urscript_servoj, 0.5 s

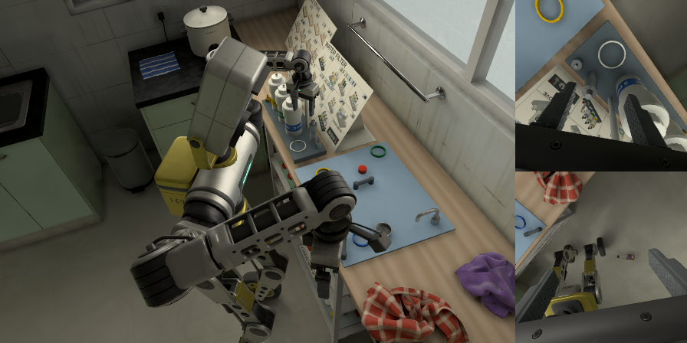R joints -16 138 43 93 -42 102 -147, 368 -269 479, 0 0 -100, 0 -100 0, 110. L joints 84 129 -80 128 -84 92 -111, 167 488 220, 0 1 -100, -93 36 0, 60. Torso joints 448. Base. Camera 412 -639 1158, -26 63 -74, 96 26 -12
servoj([-0.2799, 2.4075, 0.7533, 1.6173, -0.7395, 1.7773, -2.5587]) # right
rq_move(0) # right
servoj([1.4690, 2.2506, -1.4017, 2.2417, -1.4705, 1.6019, -1.9402]) # left
rq_move(116) # left
set_torso([0.448])
set_base([0.000, 0.000, 0.0000])

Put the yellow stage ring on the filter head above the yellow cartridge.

servoj([-0.2798, 2.4066, 0.7531, 1.6175, -0.7396, 1.7773, -2.5585]) # right
servoj([1.3789, 1.9519, -1.6808, 2.3372, -1.7207, 1.3080, -1.3096]) # left
rq_move(79) # left
set_base([0.000, 0.000, -0.0002])
